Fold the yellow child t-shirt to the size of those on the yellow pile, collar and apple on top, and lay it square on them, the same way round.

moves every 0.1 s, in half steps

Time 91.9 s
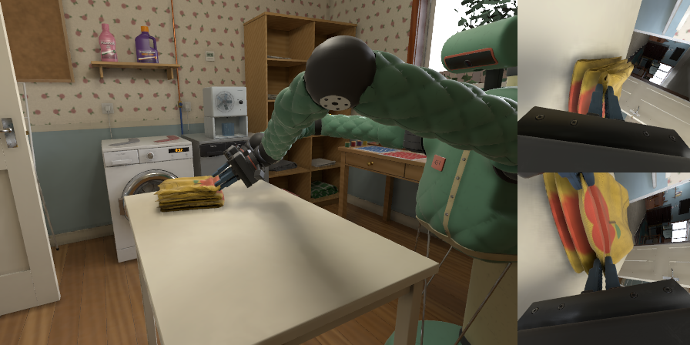C513 R459572518420552470449415488008e579531634 L465572489416553490448415488006e539490382

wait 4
R500498498 L500498498
hold
L501498496
hold
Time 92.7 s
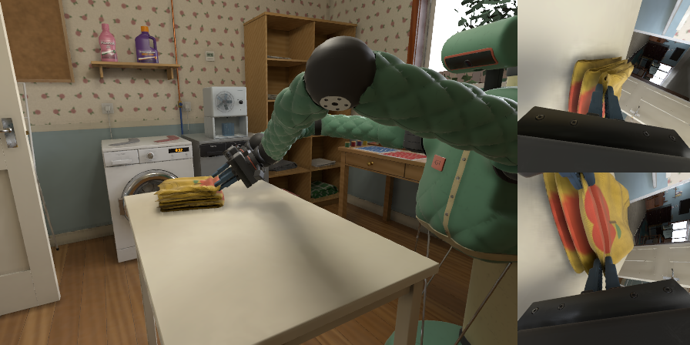C513 R459572518421553470448415488008e579531634 L465572489416553490448415488006e539491382

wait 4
R500496498500500500520 L502498498500500500521
hold
hold
hold
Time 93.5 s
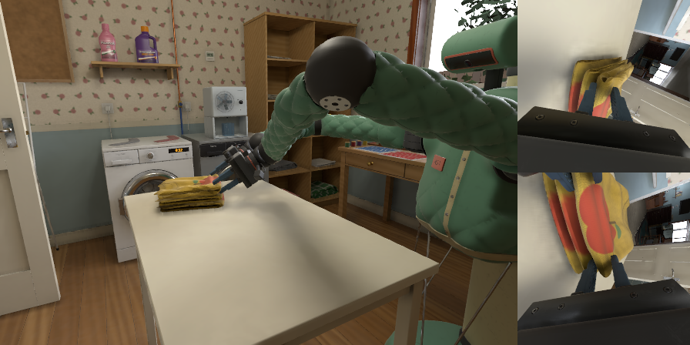C513 R458572518421553470448415488028e579531634 L465572489416553490448415488027e539491382

L504498499
R504496499
L506496501
R508496499 L508496501
R512496500 L512496502
